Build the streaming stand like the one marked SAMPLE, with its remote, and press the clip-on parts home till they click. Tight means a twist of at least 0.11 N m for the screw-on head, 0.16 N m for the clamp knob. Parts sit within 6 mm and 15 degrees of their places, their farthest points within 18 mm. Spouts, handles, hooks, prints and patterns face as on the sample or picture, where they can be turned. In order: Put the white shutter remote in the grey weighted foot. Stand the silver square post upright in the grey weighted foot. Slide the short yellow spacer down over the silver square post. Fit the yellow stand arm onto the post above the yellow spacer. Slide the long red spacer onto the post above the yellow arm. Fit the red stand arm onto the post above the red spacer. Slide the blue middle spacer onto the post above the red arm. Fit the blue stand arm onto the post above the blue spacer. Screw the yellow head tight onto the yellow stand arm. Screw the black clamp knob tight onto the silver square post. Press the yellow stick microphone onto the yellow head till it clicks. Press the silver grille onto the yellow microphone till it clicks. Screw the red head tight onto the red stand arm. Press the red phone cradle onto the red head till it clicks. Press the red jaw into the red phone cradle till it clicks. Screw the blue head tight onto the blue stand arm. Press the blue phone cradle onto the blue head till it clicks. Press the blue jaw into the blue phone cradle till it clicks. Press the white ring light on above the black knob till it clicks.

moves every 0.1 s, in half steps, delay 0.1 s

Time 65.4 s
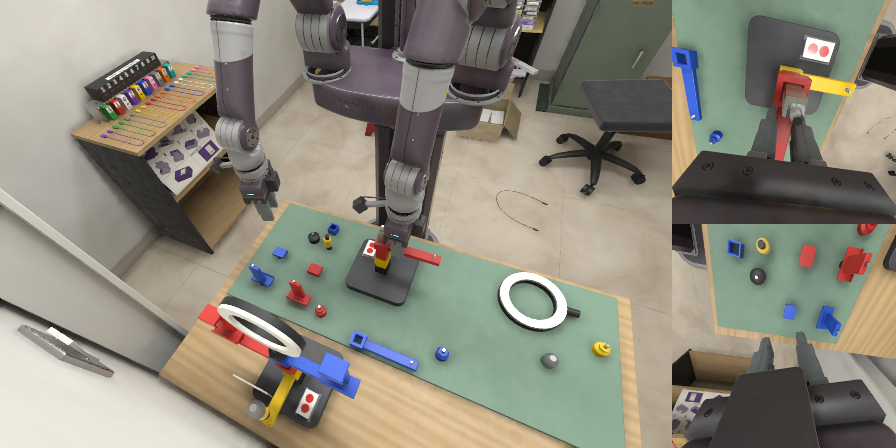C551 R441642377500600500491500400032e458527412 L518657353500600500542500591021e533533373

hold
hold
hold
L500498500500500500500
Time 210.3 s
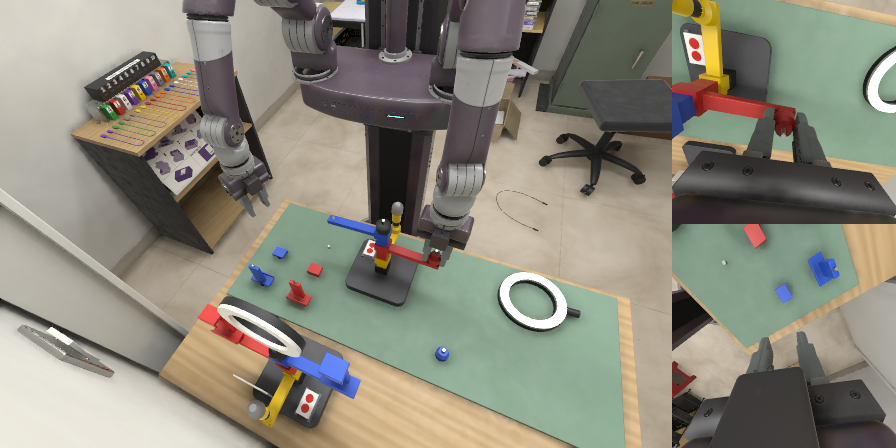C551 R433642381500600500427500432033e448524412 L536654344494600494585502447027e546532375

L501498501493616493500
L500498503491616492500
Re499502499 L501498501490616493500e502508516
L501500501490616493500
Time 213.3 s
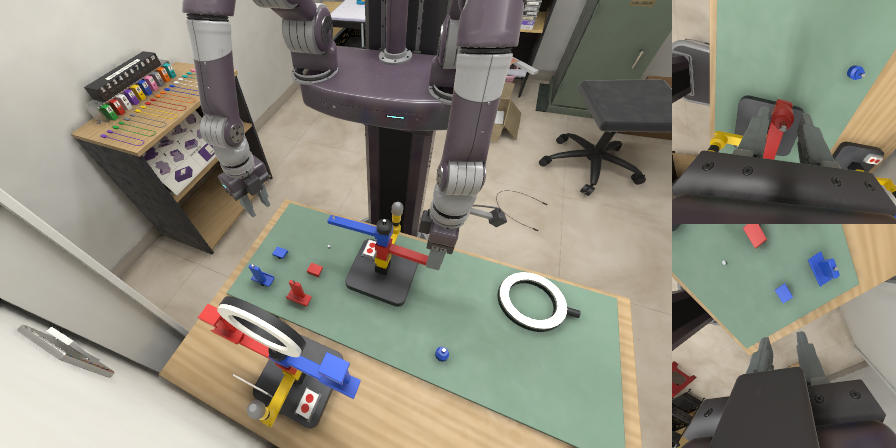C551 R433642381500600500427500432033e448524412 L536653344494600494476493403039e547533379

L500498503509384508500
L500498503509384508500
L500498500507384507500
L500500503507384507500
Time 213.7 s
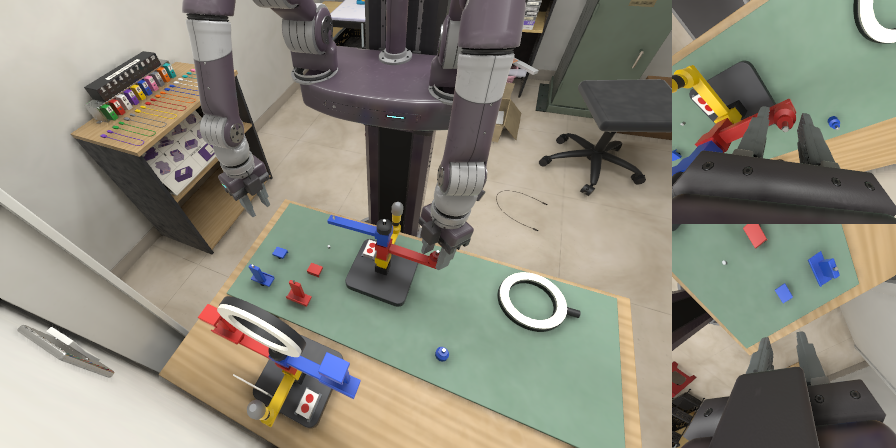C551 R433642381500600500427500432033e448524412 L536653344493600494556499417039e547532377

L500498503507384507500
L500498503507384507500
L500498500506384508500
L501498501506384508500
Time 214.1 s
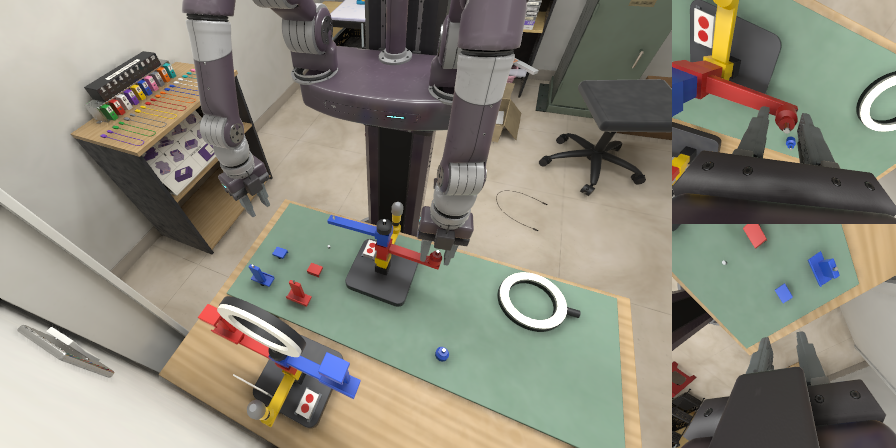C551 R433642381500600500427500432033e448524412 L536653344494600494599505486039e546531375

L500498503507384507500
L500498503507384507500
L499498501506384508500
L500498503506384508500
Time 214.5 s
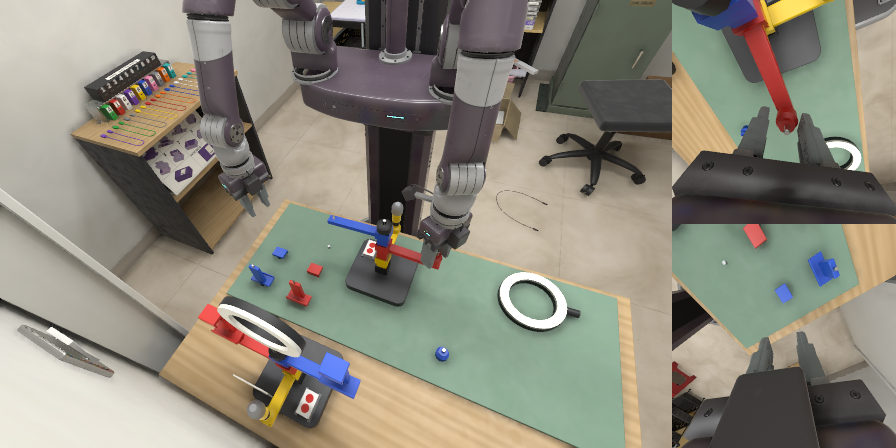C551 R433642381500600500427500432033e448524412 L536653344494600494576508564039e546530372

L500500503509384508500
L501500501509384508500
L501498501507384507500
L500498503507384507500
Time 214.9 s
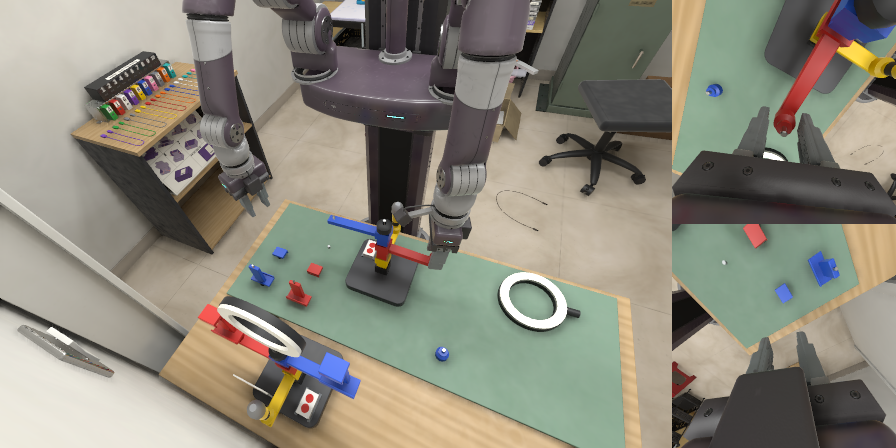C551 R433642381500600500427500432033e448524412 L536653344494600495503506600039e545529369

L499498501507386507500
L500498503506394505500
L500498503504414504462
L500500503500480503500
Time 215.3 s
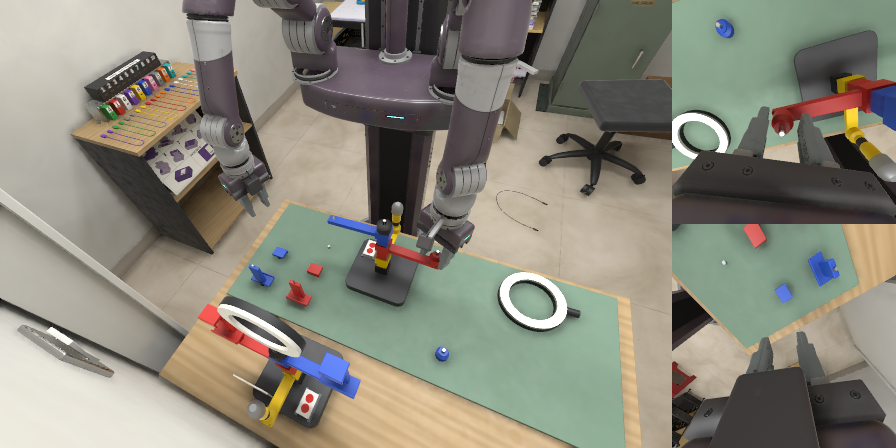C551 R433642381500600500427500432033e448524412 L536653344494600495430500571039e544528367

L500500503497550497500
L500500503494596495500
L500500503493612493500
L500500503491616492500
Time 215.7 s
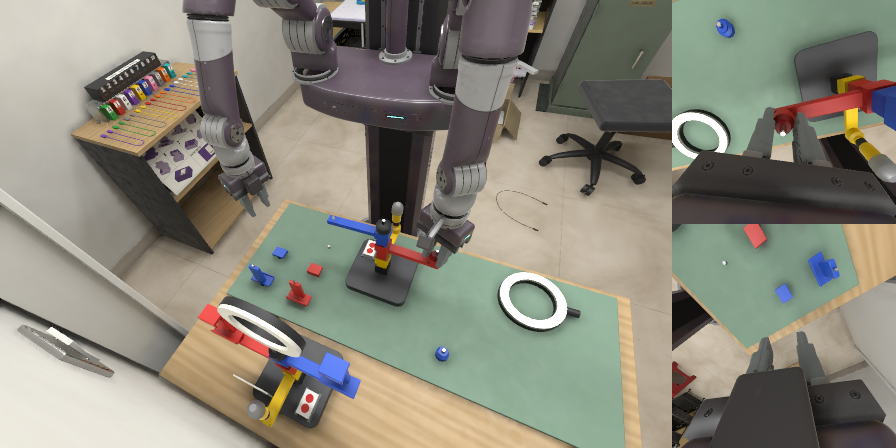C551 R433642381500600500427500432033e448524412 L536653344494600495444501583027e545528367

L501500501491616492500
L501500501491616492500
L501498501491616495500
L501498501491618495500
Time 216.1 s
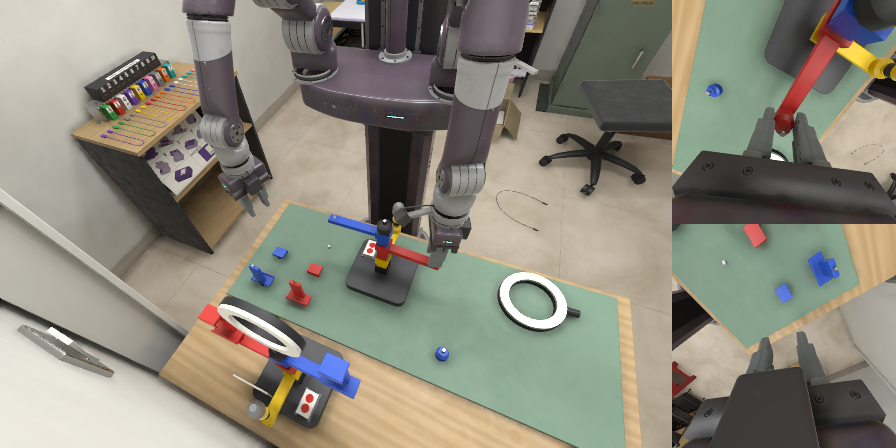C551 R433642381500600500427500432033e448524412 L536653344494600495524507597027e545529370

L501498501491616492500
L500498500491616492500
L500500500491616492500
L501500501493616493500
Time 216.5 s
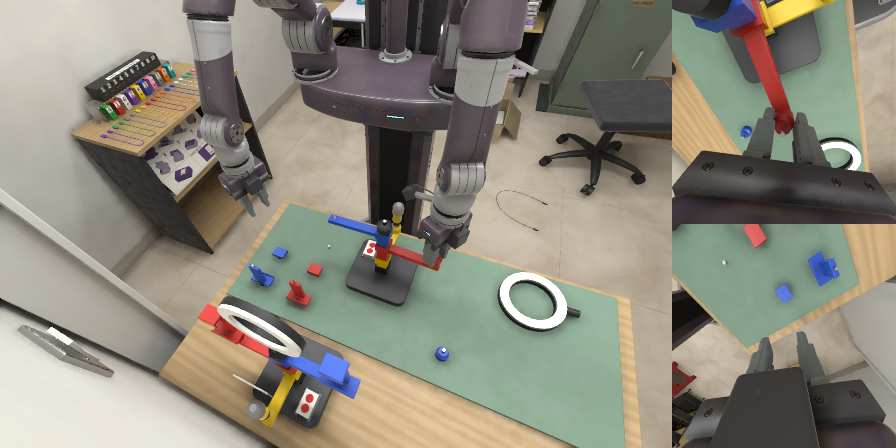C551 R433642381500600500427500432033e448524412 L536653344494600494588508547027e546530373

L503500503493616493500
L503500503493616490500
L500500503493616490500
L500502503493616490500
